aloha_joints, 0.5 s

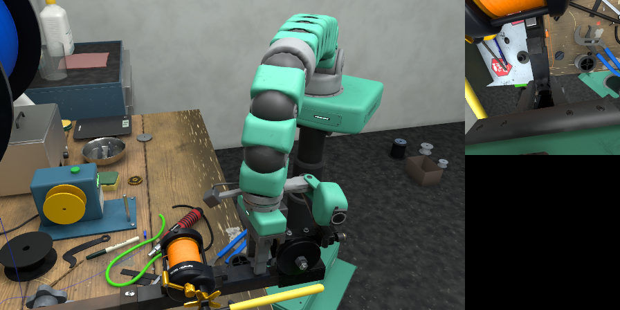R joints -13 25 -1 4 0 27 -126, 786 192 197, 14 3 -99, -63 -77 -11, 29. Torso joints 486. Camera 1239 422 736, -72 -45 -53, -53 85 0
[-0.232, 0.442, -0.012, 0.069, 0.001, 0.466, -2.191, 0.27, 0.486]

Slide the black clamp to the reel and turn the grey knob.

[-0.210, 0.468, -0.004, 0.026, 0.005, 0.496, -2.229, 0.19, 0.486]
